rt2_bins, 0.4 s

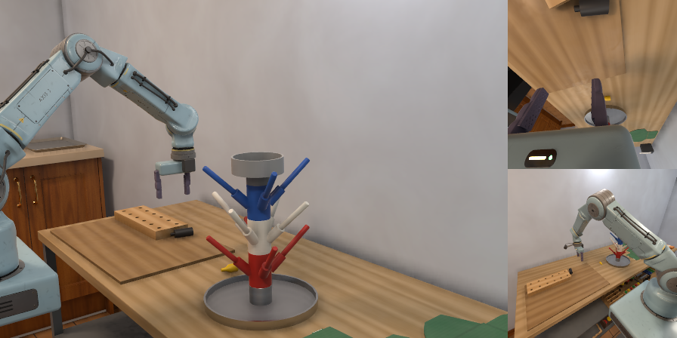R 621 154 171, 0 0 -100, 99 -10 0, 72. Base. Camera -105 -1153 521, 58 79 -20, 80 -60 -3

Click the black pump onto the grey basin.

0 164 170 67 129 128 104 1 128 128 128
